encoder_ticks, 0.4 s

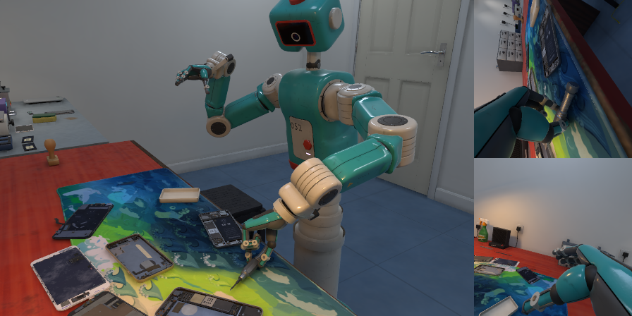R joints 54 38 5 140 56 -91 66, 355 -127 997, 45 66 -60, 88 -21 43, 63, tips 10 -8 81, 14 69 82, 3 70 83, -8 70 80, -19 69 68. L joints 85 64 -84 66 116 -45 -81, 461 311 765, 36 21 -91, -50 87 0, 5, tips 10 -19 82, 12 -39 83, 4 -29 45, -6 -26 39, -14 -26 36. Torso joints 207. Camera 745 728 1108, -49 -81 -31, -85 52 -1
2664,2479,2106,3643,2691,1011,2802,63,10,-8,81,14,69,82,3,70,83,-8,70,80,-19,69,68,3018,2772,1092,2794,3364,1538,1130,5,10,-19,82,12,-39,83,4,-29,45,-6,-26,39,-14,-26,36,207

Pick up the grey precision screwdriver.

2661,2478,2107,3644,2690,1012,2802,63,10,-8,81,14,69,82,3,70,83,-8,70,80,-19,69,68,3141,2806,1023,2866,3297,1522,1361,0,11,-29,79,12,-29,80,4,-29,43,-6,-27,38,-14,-27,35,207
